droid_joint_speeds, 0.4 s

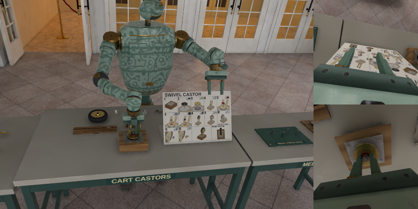R joints 61 23 -58 66 94 -115 78, 549 -205 91, -3 -1 -100, 12 99 -1, 21. L joints 61 40 -37 101 92 -118 -113, 568 260 300, 49 -10 -87, -19 -98 0, 60. Torso joints 421. Base. Camera 1600 -437 902, -82 28 -50, 29 95 6

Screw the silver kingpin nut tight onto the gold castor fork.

[-0.02, -0.02, 0.03, 0.02, -0.04, -0.03, -2.10, 0.80, 0.00, 0.00, 0.00, 0.00, 0.00, 0.00, 0.00, 0.45, 0.000, 0.000, 0.000, 0.000]
